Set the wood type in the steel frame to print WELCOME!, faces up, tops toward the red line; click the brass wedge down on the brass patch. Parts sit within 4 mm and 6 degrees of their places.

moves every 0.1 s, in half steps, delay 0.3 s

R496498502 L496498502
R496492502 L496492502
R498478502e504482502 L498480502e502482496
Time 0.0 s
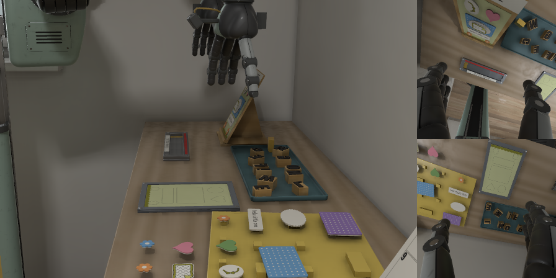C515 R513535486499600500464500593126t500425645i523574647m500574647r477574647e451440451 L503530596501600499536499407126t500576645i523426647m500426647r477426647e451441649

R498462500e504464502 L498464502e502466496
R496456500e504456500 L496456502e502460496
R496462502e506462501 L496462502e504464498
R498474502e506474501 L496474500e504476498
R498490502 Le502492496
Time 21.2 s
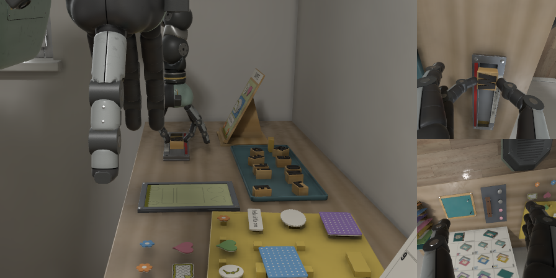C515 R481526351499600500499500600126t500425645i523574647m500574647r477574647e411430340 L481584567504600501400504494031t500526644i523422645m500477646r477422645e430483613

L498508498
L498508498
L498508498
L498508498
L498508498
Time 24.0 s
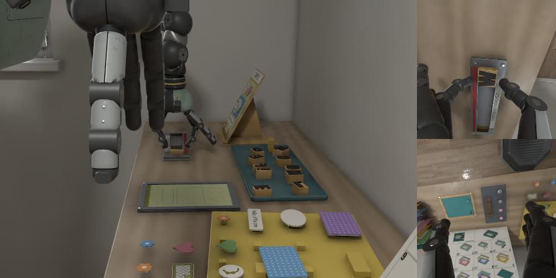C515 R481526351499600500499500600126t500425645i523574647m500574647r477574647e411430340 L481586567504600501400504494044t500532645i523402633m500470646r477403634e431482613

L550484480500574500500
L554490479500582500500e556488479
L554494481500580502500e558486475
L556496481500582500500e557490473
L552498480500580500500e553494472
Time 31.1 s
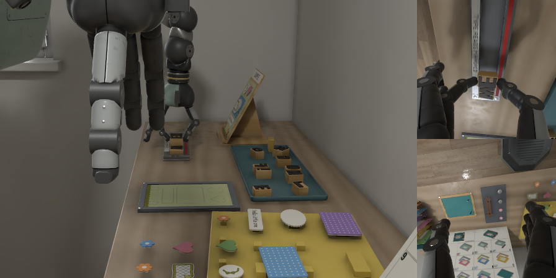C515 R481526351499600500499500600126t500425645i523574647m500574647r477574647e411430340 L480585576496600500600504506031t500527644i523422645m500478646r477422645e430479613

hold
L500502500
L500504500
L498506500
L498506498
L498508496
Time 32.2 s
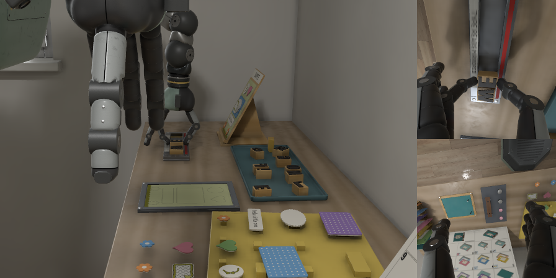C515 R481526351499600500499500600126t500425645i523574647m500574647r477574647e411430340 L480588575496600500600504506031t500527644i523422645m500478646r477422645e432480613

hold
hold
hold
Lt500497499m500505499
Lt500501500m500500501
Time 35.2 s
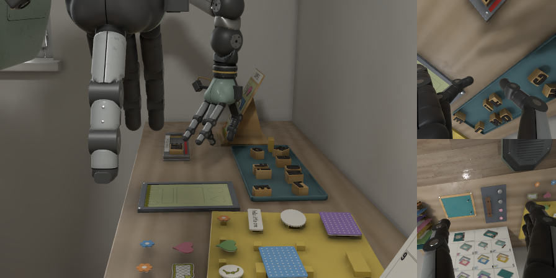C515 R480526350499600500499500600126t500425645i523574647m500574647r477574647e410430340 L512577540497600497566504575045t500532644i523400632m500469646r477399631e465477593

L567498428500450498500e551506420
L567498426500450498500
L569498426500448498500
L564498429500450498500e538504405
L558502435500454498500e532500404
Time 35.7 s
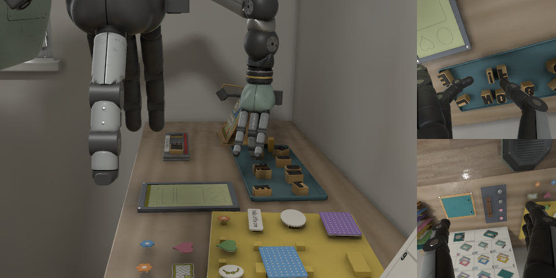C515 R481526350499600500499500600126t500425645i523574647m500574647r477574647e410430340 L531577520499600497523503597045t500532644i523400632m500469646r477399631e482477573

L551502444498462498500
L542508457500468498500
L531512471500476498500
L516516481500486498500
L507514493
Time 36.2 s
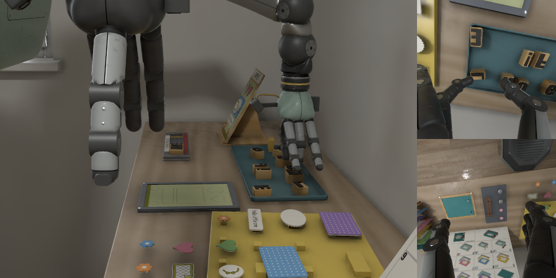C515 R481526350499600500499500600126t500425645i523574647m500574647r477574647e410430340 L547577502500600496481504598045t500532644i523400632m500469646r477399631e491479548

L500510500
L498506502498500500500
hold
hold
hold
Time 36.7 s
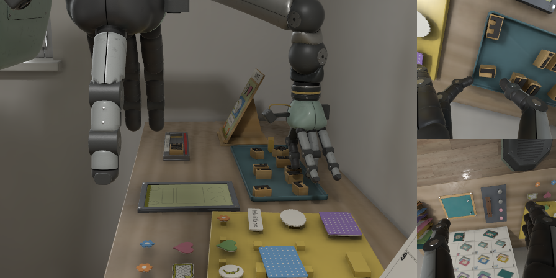C515 R481526350499600500499500600126t500425645i523574647m500574647r477574647e410430340 L551581498501600497472503596045t500532644i523400632m500469646r477399631e492483539

hold
hold
L496498504
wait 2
L498500502
L498508502
L496518502
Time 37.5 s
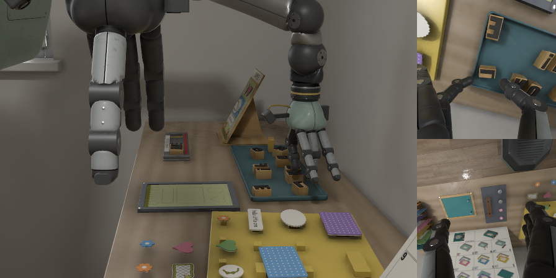C515 R481526350499600500499500600126t500425645i523574647m500574647r477574647e410430340 L551581498501600496471504596045t500532644i523400632m500469646r477399631e492484540

L498524502
L498526502t500499500m500501500r500499499
L498524504t500496500m500505500
L498518504
L498510502t500496500m500505500r500498498
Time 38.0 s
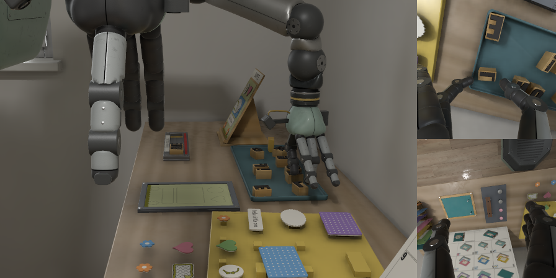C515 R481526350499600500499500600126t500425645i523574647m500574647r477574647e410430340 L551585498501600496472504596045t500532644i523400632m500469646r477399631e492486539

Lt500496500m500504500
L496500502t500496500m500504500
Lt500496500
L498494502t500499500
L498486502t500497499i500499499m500508498r500499499
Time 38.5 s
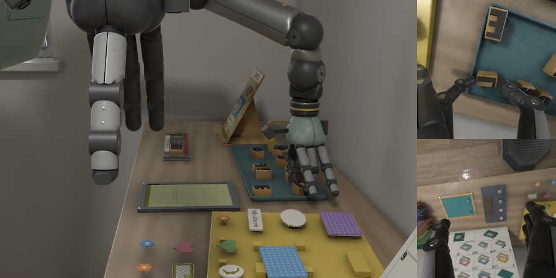C515 R481526350499600500499500600126t500425645i523574647m500574647r477574647e410430340 L551589498501600496471504596035t500528644i523400632m500475646r477400632e492489537

L498474502t500494498i500503502m500512496r500503503
L498464502i500506505r500506505
L498462504t500492498i500506505m500511497r500507505
L498466504i500504503r500507505
L498474502i500503502
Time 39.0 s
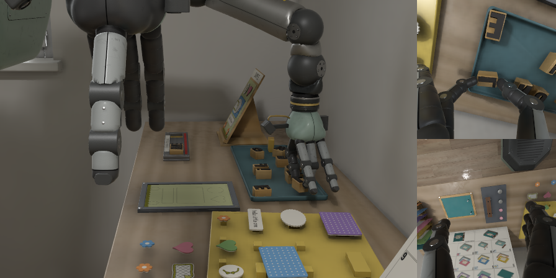C515 R481526350499600500499500600126t500425645i523574647m500574647r477574647e410430340 L551586498501600496472504596032t500527644i523404635m500477646r477402633e492487538

L496482502i500503502r500506504
hold
L498496502i500502501r500505503
hold
Li500503502r500502501
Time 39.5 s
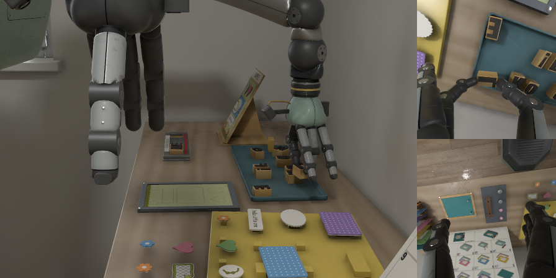C515 R481526350499600500499500600126t500425645i523574647m500574647r477574647e410430340 L551579498501600496471504596031t500526644i523410639m500477646r477411640e492483540

L496498504500498500500i500504502r500503501
L491492511500496500500
L482488521500492500500i500502501r500503501
L469488535500484500500i500503501r500504502e490484549
L455490550500476500500e486474567
L442494567500470500500i500503502r500504502e478480586
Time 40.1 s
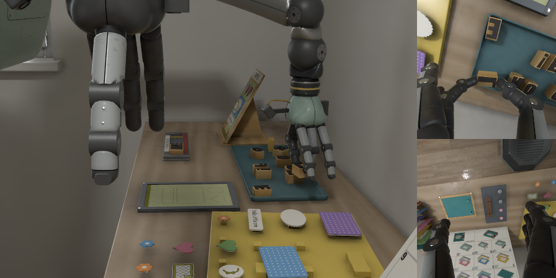C515 R481526350499600500499500600126t500425645i523574647m500574647r477574647e410430340 L551578499501600496470504595031t500526644i523415642m500477646r477417643e492482542

L431496578500466500500i500504502
L427498582500464500500
L427498582500462500500i500501500
L427500582500462502500i500501500
L429500580500462502500
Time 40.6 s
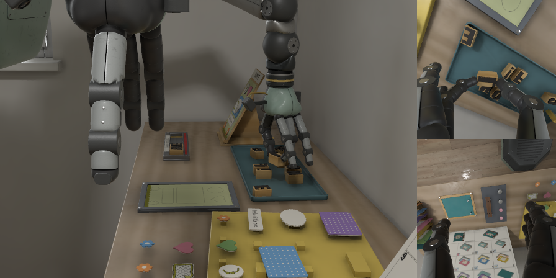C515 R481526350499600500499500600126t500425645i523574647m500574647r477574647e410430339 L538576513502600497449504586031t500526644i523419644m500477646r477422645e486478563

L429498580500464500500
L429498582500464500500
L429498582500462500500e430498570
L429500580500462500500e426496564
L429500580500464502500
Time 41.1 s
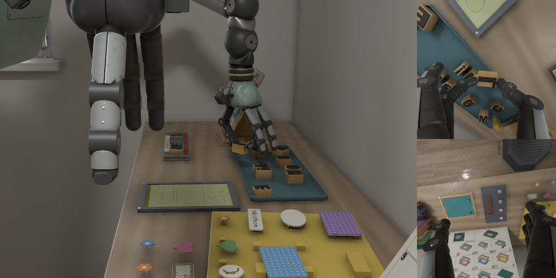C515 R481526350499600500499500600126t500425645i523574647m500574647r477574647e410430339 L519576535504600498422504563031t500526644i523422645m500477646r477422645e471480588

L429498580500464502500
L429498582500462500500
L429500580500462500500
L433502574500466500500
L440504567500468500500
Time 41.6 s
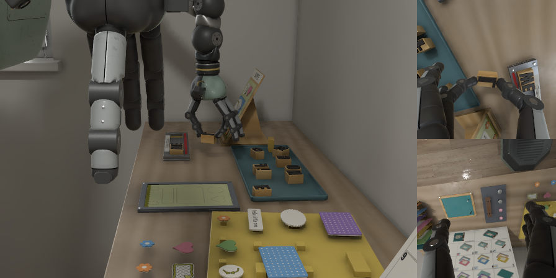C515 R481526351499600500499500600126t500425645i523574647m500574647r477574647e410430340 L500576557504600499406504532031t500526644i523422645m500477646r477422645e449480606

L447512558500472502500
L458520547502478502500
L471526532502486500500
L484530517500492500500
L494526505
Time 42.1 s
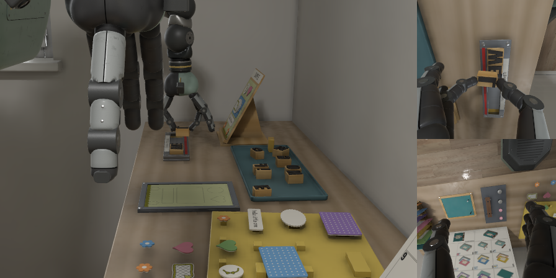C515 R480526351499600500499500600126t500425645i523574647m500574647r477574647e411430340 L483578576504600499400504501031t500526644i523422645m500477646r477422645e424481615

L498518502
L498510500
L498504498
L498500498500500498500
hold
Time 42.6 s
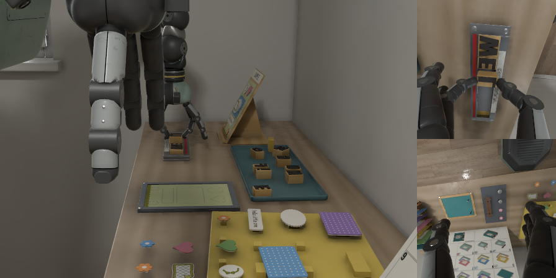C515 R481526351499600500499500600126t500425645i523574647m500574647r477574647e411430340 L479585581504600500400504494031t500526644i523422645m500477646r477422645e420482616

hold
hold
hold
L500500498
hold
hold
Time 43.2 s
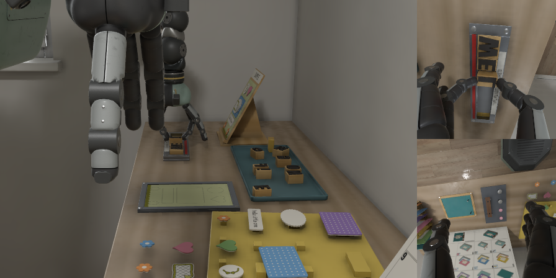C515 R481526351499600500499500600126t500425645i523574647m500574647r477574647e411430340 L479586581504600500400504494031t500526644i523422645m500477646r477422645e420483616

L498498500
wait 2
L500502500
L500506500
L498508498
L498510498
L498508498
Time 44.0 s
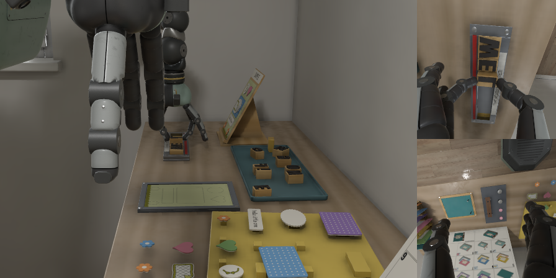C515 R480526351499600500499500600126t500425645i523574647m500574647r477574647e411430340 L480586580504600500400504494031t500526644i523422645m500477646r477422645e421483615

L498508498
hold
L498502500
hold
hold
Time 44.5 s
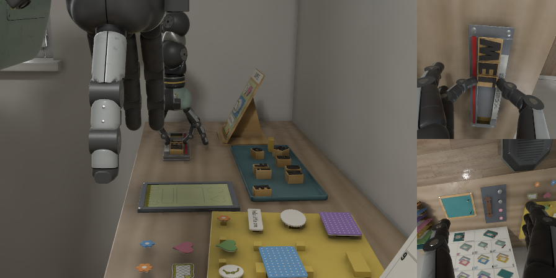C515 R481526351499600500499500600126t500425645i523574647m500574647r477574647e411430340 L480589580504600500400504494031t500526644i523422645m500477646r477422645e422483615

hold
Lt500496499m500506499
Lt500499500m500501500
Lt500501500m500499500
hold
Lt500501500m500499500
Lt500502500
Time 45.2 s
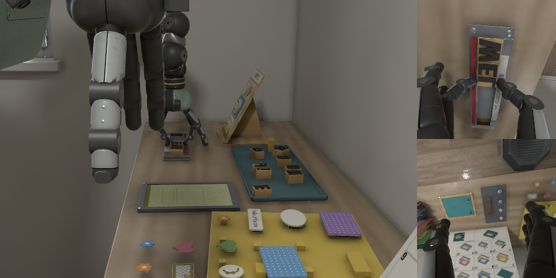C515 R481526351499600500499500600126t500425645i523574647m500574647r477574647e411430340 L480589580504600500400504494032t500526644i523422645m500476647r477422645e422483615

Lt500504500m500497500
Lt500503500m500498500
Li500493497m500497500r500493496
Li500486492r500486492
L498494500t500502500i500484490m500496500r500483490
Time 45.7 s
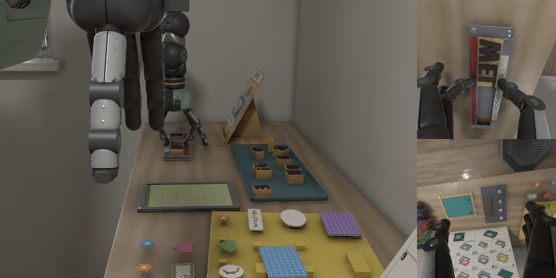C515 R481526351499600500499500600126t500425645i523574647m500574647r477574647e411430340 L480589580504600500400504494038t500529645i523422645m500474647r477422645e422483615

L498486500i500484489r500487491
L500474500i500489492r500489492
L502460498500502500500i500492494r500491493
L517454493500514500500r500494496
L541456486500530500500i500497498r500497497
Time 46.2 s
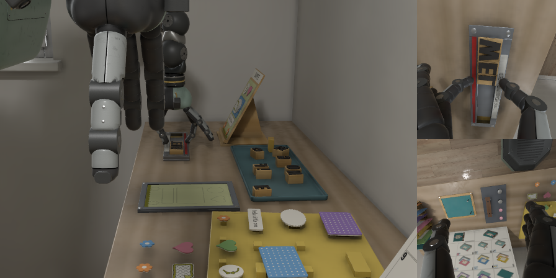C515 R481526351499600500499500600126t500425645i523574647m500574647r477574647e411430340 L480587580504600500400504494044t500532645i523404634m500470647r477406635e422483615

L566466480500544502500r500499499
L582482475500556502500
L593492472500564500500e595490470
L595496470500566500500
L595496472500564500500i500498498
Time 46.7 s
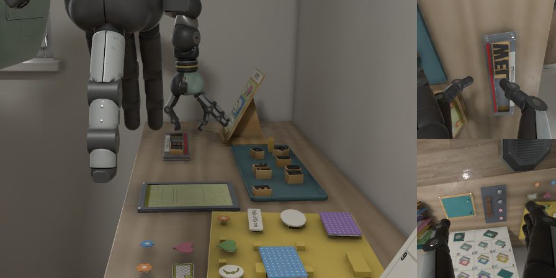C515 R480526351499600500499500600126t500425645i523574647m500574647r477574647e411430340 L491577577504600499402504519045t500532645i523398630m500469647r477398630e428482614

L593498470500566500500
L589500472500562498500
L585502473500558498500
L572504478500552500500
L560506481500544500500e559496449
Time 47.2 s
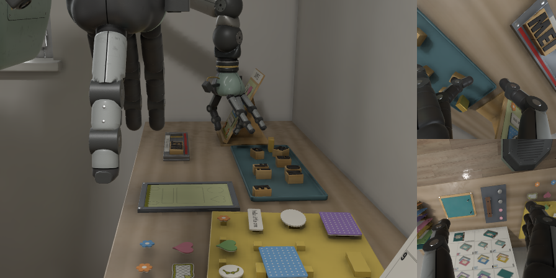C515 R481526351499600500499500600126t500425645i523574647m500574647r477574647e410430340 L517577569502600497431503572045t500532645i523399631m500469647r477398629e452480604

L541512488500530498500e543498464
L525514492500518498500
L510516499500508498500
L502512500
L498506500
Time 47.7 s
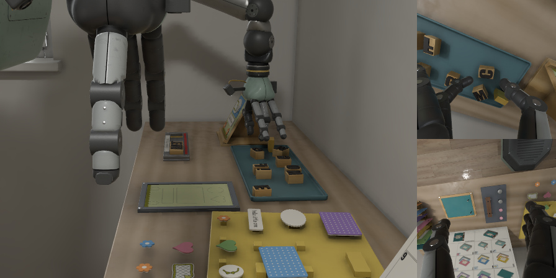C515 R481526350499600500499500600126t500425645i523574647m500574647r477574647e410430340 L534579564501600497464503593045t500532645i523399631m500469647r477398629e468479591

L498502500500500500500
hold
hold
hold
L498506502500502500500
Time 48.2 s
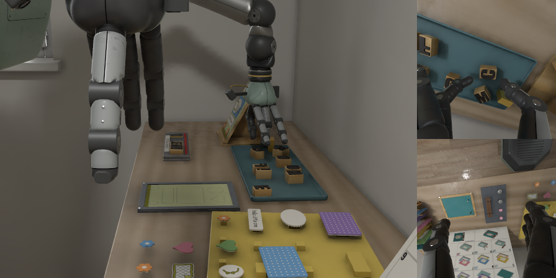C515 R481526351499600500499500600126t500425645i523574647m500574647r477574647e410430340 L535582563501600497467503594045t500532645i523399631m500469647r477398629e470481589

L498516504
L498526504500502500500
L498528502t500499500i500498498m500502500
L498522500t500496500m500505500
L498518502
L498510502t500496500m500505500
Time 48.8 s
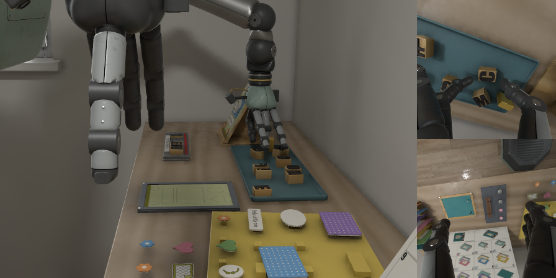C515 R481526350499600500499500600126t500425645i523574647m500574647r477574647e410430340 L534584564501600497467503594045t500532645i523399631m500469647r477398629e470483588

L498504500t500496500m500505500
L498500500t500496500
Lt500498500m500501500
L498492502t500498499i500499499m500505498r500502502
L498486500t500497499i500502502m500507498r500506505
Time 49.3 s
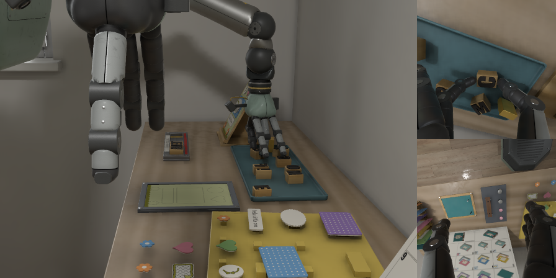C515 R481526351499600500499500600126t500425645i523574647m500574647r477574647e410430340 L535589564501600497468503595035t500528645i523400631m500475647r477398629e471485587

L498476500t500496499i500504503m500508498
L498466502i500504503r500506505
L498460502i500503503r500506505
L498464500i500505503r500507505
L498474500r500505503
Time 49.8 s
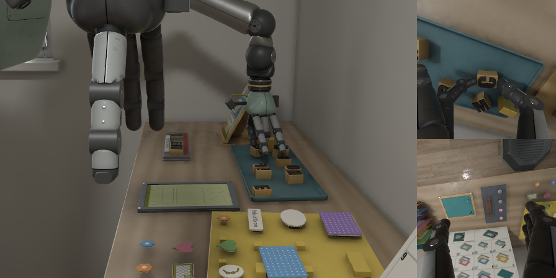C515 R481526351499600500499500600126t500425645i523574647m500574647r477574647e410430340 L535587564501600497468503595032t500527645i523402633m500477646r477402633e470484588

L498486500i500502501r500502501
L498492500r500503502
Lr500504502
hold
L498498502
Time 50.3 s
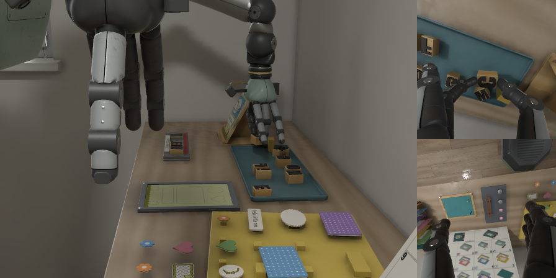C515 R481526350499600500499500600126t500425645i523574647m500574647r477574647e410430340 L535579564501600497468503595032t500527645i523412640m500477646r477410638e469480589

hold
hold
L492492499500510500500t500493498i500496497m500510497r500502501
L486488499500520500500t500492498i500497498r500505503
L478488500500534500500i500498499m500511497
L468492503500548500500i500499499r500505503e487482511
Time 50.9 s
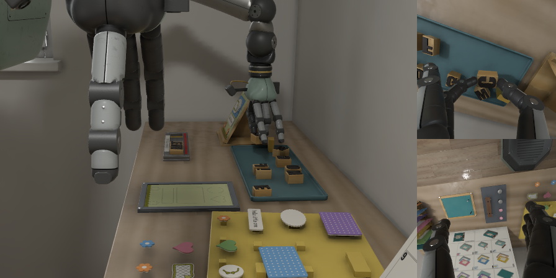C515 R481526351499600500499500600126t500425645i523574647m500574647r477574647e410430340 L535579564501600497468503595032t500527645i523412640m500477646r477414640e469480589

L453494506498562500500r500504502
L441494511498574500500r500504502
L432498518500578500500i500503502
L425498526500580500500i500505503
L419498533498582502500
